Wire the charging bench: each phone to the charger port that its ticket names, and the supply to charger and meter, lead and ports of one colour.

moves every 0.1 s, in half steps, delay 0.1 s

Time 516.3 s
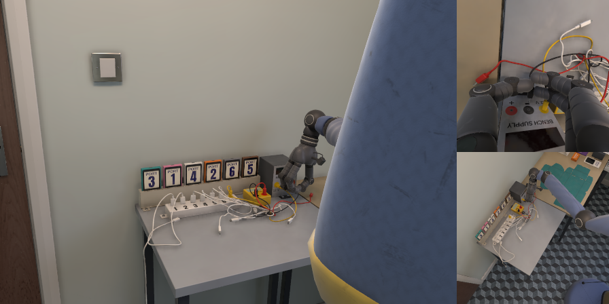C518 R568633571478597489419476446000t500489658i515505658m485512662e586556453

R493490500505492504500
R493490507
R492492513
R495494513502500499500
R496496508
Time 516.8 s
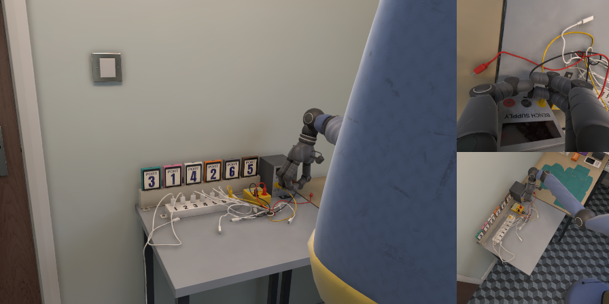C518 R566633573477597490421476443000t500489658i515505658m485512662e587554455

R495494506t500508495i500497498m500489494
Rt500509494i500496497m500487493
Rt500511494i500495497m500486493
Rt500512492i500494496m500485492
Rt500514491i500492495m500483491
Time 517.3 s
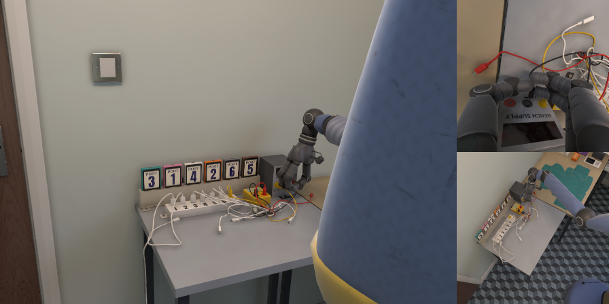C518 R566633574477597491421476443000t500490658i515505658m485513662e588554455

R497492500
R498492494
R501492494
R505490497
R506490498
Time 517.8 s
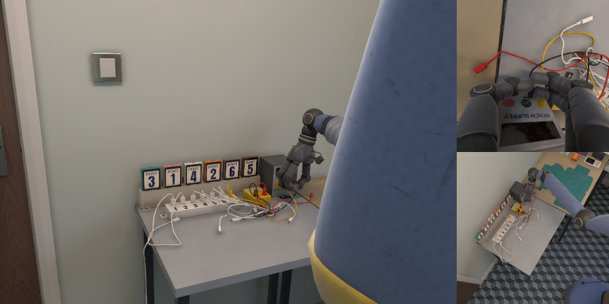C518 R566632573477597491421476443000t500490658i515505658m485512662e587555454

R504492499t500512492i500493496m500485492
R501494502t500509495i500496498m500488494
R498494501t500506496i500498499m500490495
R498494501
Rt500506496
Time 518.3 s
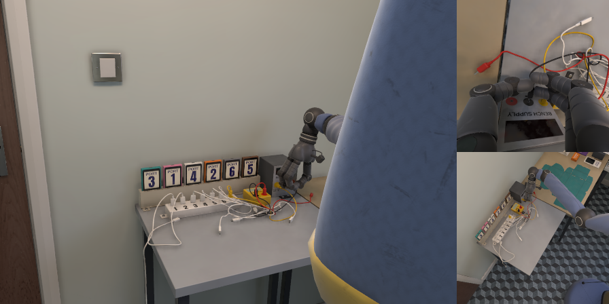C518 R567632574477597491421476443000t500490658i515505658m485512662e587554455

hold
hold
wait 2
R498496497502500499500
R496496498502500496500
Rt500507496
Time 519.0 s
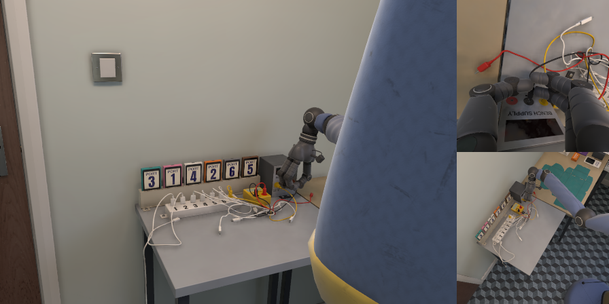C518 R567632574478597492421478443000t500489658i515505658m485512662e588555455

Rt500509495i500496498m500488494
R499496498500500503500t500510494i500495497m500487493
R497494500497500507500t500512493i500494496m500486492
R497494500497500507500t500513492i500493496m500485492
R499494498t500514491i500492495m500484491
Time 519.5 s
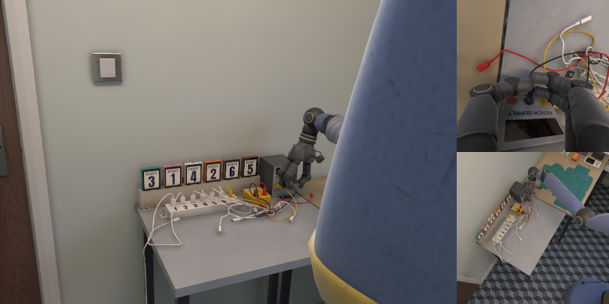C518 R567632575475596491422475443000t500490658i515505658m485512662e587554456

R499496498500500497500
hold
hold
R497494500
R495494503
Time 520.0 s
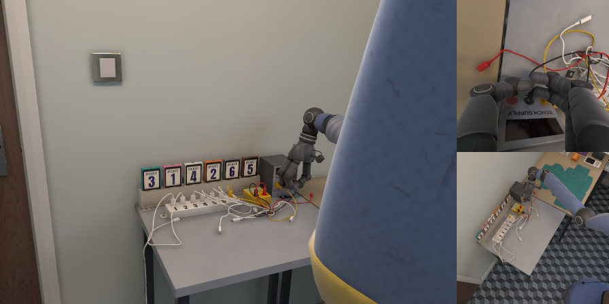C518 R567632575477597491421476443000t500490658i515505658m485512662e588554456

R493494507
R494496509
R493494507
R493494507
R493494510
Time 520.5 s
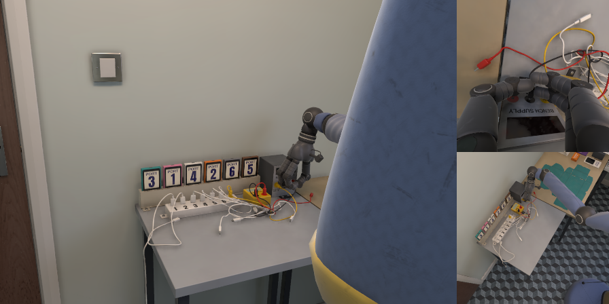C518 R566632576477597491421476443000t500490658i515505658m485512662e589552457

R491494511
R490492514
hold
hold
R494492509
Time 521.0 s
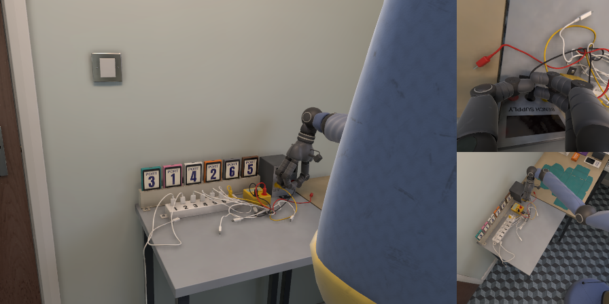C518 R566632577477597491421476443000t500491658i515505658m485513662e589551458

hold
hold
R498492501
R501492494
R501492494t500507494i500497497m500489493
R501492494t500496499i500507500m500499497
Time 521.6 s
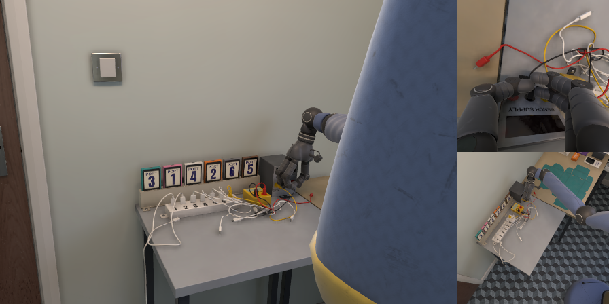C518 R566632577477597492421476443000t500491658i515505658m485512662e589552457

Rt500488501i500514501m500507498
Rt500487502i500515502m500508499
Rt500489501m500508499
Rt500496500i500505501m500504500
Rt500500499i500501500m500501500
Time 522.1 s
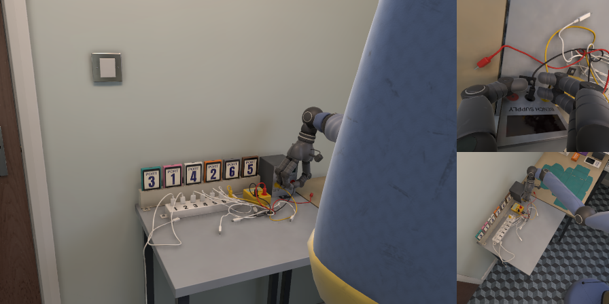C518 R566632576477597491421476443020t500477659i515520660m485520660e588552457

Rt500501500
Rt500501500m500499500
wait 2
R500488493t500501500
R505480489
R516466488501506494500
R530458491500512490500
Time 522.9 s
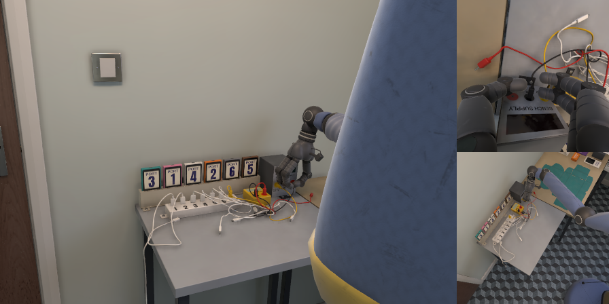C518 R567630575477597491421476444019t500479658i515520660m485520660e587554455

R552458497503522483500
R571466503503532476500
R576490507504538475500
R570512512505536477500
R551532506504528482500
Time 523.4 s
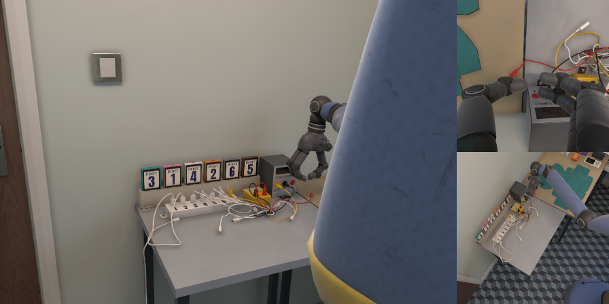C518 R584624577495600498405495468019t500479658i515520660m485520660e595559451

R531536502505516489500
R512530499504508495500
R502520496
R499506496
hold
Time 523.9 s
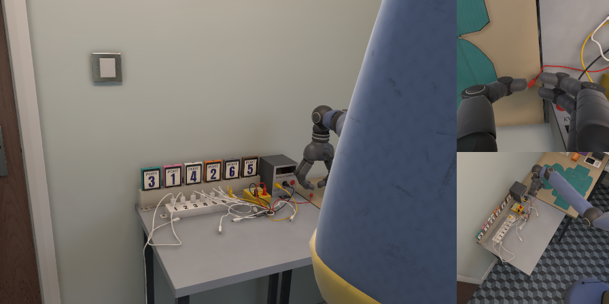C518 R588632578500600500403500476019t500479658i515520660m485520660e601560450

hold
R499496498
hold
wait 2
R497500500500504500500
R493508505500510500500
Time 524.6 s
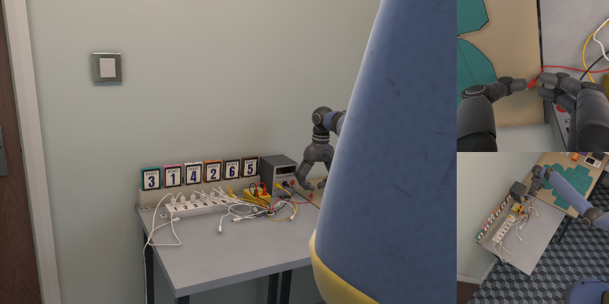C518 R589632578500600501403500476019t500479658i515520660m485520660e601560450

R490518507500512500500
R489526508498512501500
R490528507500510500500
R495526503500506500500
R499522498
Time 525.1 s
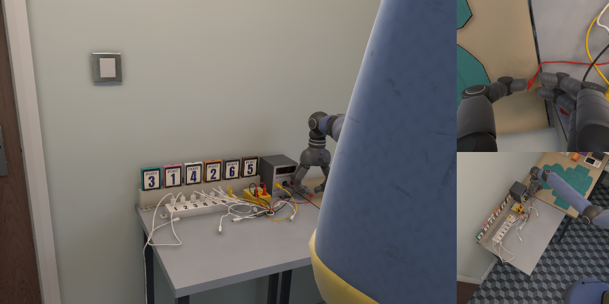C518 R586639581500600499401500486019t500479658i515520660m485520660e602556454

R500514497
R499508496
R499504496
Ri500499500
hold
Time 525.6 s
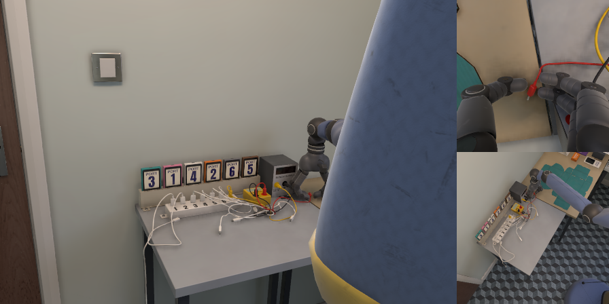C518 R586643581500600499401500486019t500479658i515520660m485520660e603556455

hold
hold
hold
R499498496
R499502496
R498506497
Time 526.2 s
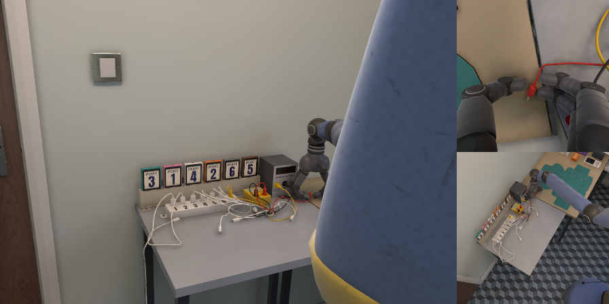C518 R586643581500600499401500486018t500479658i515520660m485520660e603556455

Ri500500501
R499506496t500504501i500495501m500496501
hold
Rm500496501
Rt500503500i500496500m500496500
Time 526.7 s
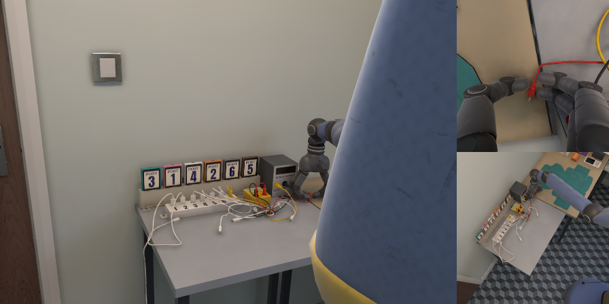C518 R586643581500600500401500486011t500483658i515515660m485517660e603555455

Rt500499500i500499500m500500501
Rt500504498i500495498m500496499
Rt500510495i500491496m500492496
Rt500514492i500488494m500489494
Rm500489495
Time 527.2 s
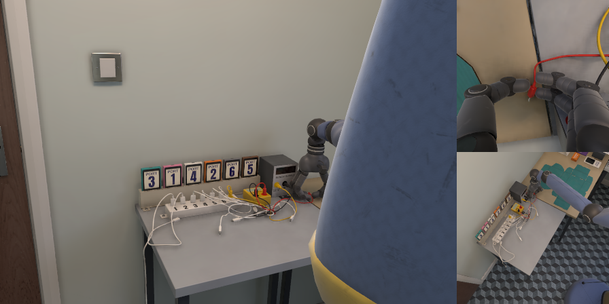C518 R586643581500600500401500486005t500485657i515511658m485515658e603555455

Rt500512494m500489496
R499504496
hold
R498506494i500492497m500488496
hold
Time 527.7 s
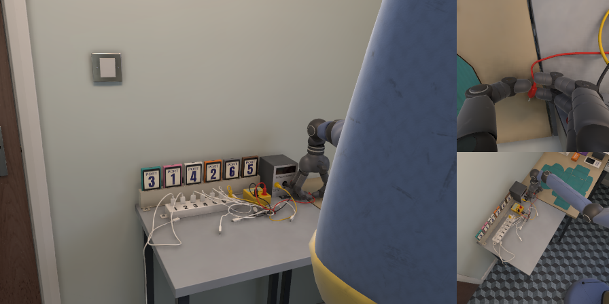C518 R586644581500600500401500486004t500486656i515510657m485515658e603555455

hold
hold
R501502494
R500494493
R499480491500498503500
R497466485501494504500t500513493i500491496m500488496
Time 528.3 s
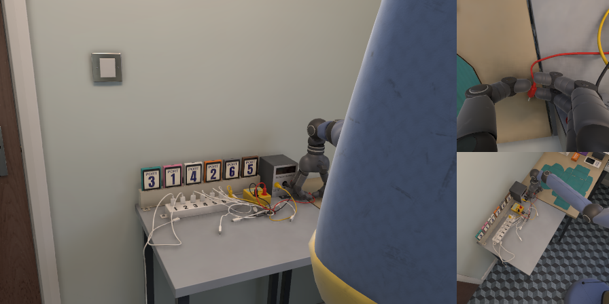C518 R586642580499600500401499485001t500486657i515508657m485512658e603556454

R494454470501482509500
R490454451502470513500t500512493i500493497
R485462434506458518500t500514492i500492496m500489495
R482474430506452523500
R479486446508456521500i500491496
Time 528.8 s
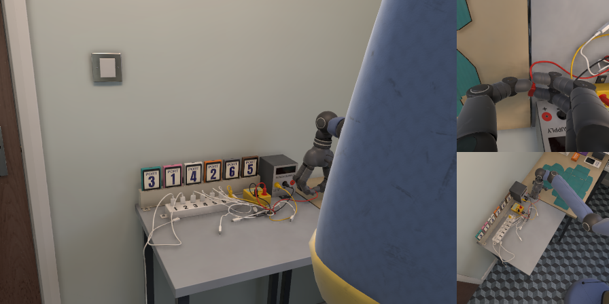C518 R583633568486599502410488458001t500487658i515508657m485512658e593567441

R474492477507464517500
R472500513504478509500
R473504534501490504500
R479502542498496501500
R482500537
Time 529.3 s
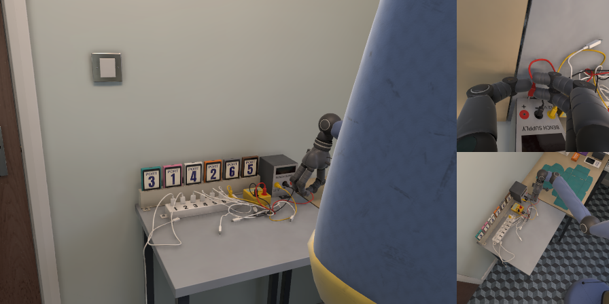C518 R577634571478597502420483442000t500487658i515507658m485512658e592563446

R490498524
R493496510
Rt500513492i500492496m500489496
R497494500t500514492i500491496
Rt500511493i500494497m500491497
